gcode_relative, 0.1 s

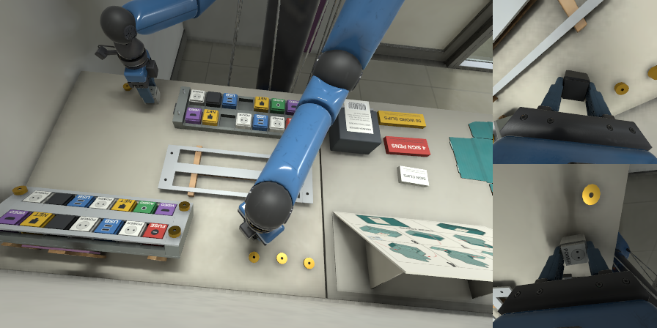R 342 -279 32, 0 0 -100, -90 -44 0, 44. L 575 185 32, 0 0 -100, 44 90 0, 44. Base. Camera 692 173 644, -39 -12 -91, -42 91 6

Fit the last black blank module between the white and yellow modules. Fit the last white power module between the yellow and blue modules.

T1 G91 G1 X0.0 Y0.0 Z0.0 A0.0 B0.0 C0.0 S32.9
T2 G91 G1 X0.3 Y0.0 Z10.0 A0.0 B0.0 C0.0 S32.9
